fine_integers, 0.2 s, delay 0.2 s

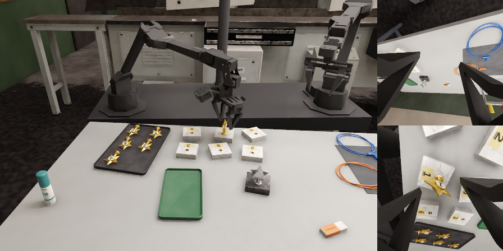R 370 -49 70, 1 -1 -100, 93 38 0, 66. L 302 288 160, 31 -22 -93, 58 81 0, 66. Camera 1206 -180 526, -87 0 -49, 1 100 0
36987,-4938,6991,17424,25990,-106,6600,30219,28758,16011,8433,26378,-1664,6600

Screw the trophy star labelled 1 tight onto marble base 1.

36987,-4939,6991,6146,30719,-157,6600,30215,28754,16007,8440,26396,-1657,6600
